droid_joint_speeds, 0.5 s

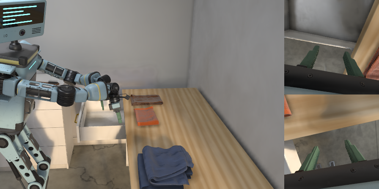R joints 88 9 -84 50 62 -82 42, 636 -128 939, 22 -16 -96, -1 -99 16, 65. L joints 66 15 -52 71 -135 96 -50, 561 131 902, 10 0 -99, 99 -1 10, 62. Torso joints 503. Base. Camera 585 -1723 1772, 11 92 -38, 99 -11 1

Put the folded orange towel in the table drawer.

[0.00, 0.00, 0.00, 0.00, 0.00, 0.00, 0.00, 0.41, 0.00, 0.00, 0.00, 0.00, 0.00, 0.00, 0.00, 0.44, 0.000, 0.059, 0.089, -0.004]
